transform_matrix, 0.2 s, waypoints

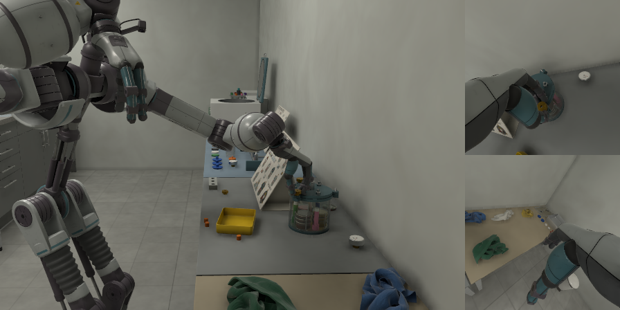R 461 -387 1298, -1 0 -100, 75 -67 -1, 119, tips 21 -14 152, 30 130 154, 6 130 155. L 764 171 966, 1 -3 -100, -64 -77 2, 21, tips 22 -39 152, 33 -80 154, 9 -82 154. Base. Camera 953 -1176 1417, -29 93 -24, 95 30 1
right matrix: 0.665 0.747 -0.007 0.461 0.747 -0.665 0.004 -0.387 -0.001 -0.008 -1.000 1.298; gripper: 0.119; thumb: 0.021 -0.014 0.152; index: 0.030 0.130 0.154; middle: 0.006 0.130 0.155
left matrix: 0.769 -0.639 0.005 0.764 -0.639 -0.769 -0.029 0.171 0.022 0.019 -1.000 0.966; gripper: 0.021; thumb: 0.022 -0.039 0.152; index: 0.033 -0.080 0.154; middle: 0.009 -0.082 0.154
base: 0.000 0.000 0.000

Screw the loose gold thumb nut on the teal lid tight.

right matrix: 0.665 0.747 -0.006 0.460 0.747 -0.665 0.006 -0.386 0.000 -0.008 -1.000 1.298
left matrix: 0.877 -0.481 0.014 0.765 -0.480 -0.877 -0.008 0.172 0.016 0.001 -1.000 0.967; gripper: 0.026; thumb: 0.021 -0.035 0.153; index: 0.033 -0.082 0.154; middle: 0.009 -0.083 0.155
